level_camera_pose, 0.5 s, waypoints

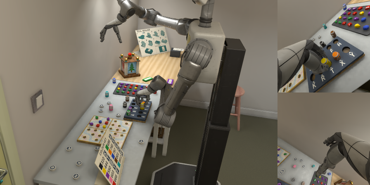R -158 494 1625, 0 100 0, -98 0 18, 104, tips 9 -10 133, 25 112 135, 7 113 135, -11 113 131. L 65 927 1557, 0 100 0, 94 0 -35, 21, tips 15 -31 134, 25 -69 135, 7 -68 135, -11 -47 60. Base. Camera 990, 2 47 88, 100 -4 0
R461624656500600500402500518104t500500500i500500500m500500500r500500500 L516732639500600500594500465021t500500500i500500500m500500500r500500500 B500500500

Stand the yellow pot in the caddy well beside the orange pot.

L516736639500600500594500465023t500501500i500499500m500499500
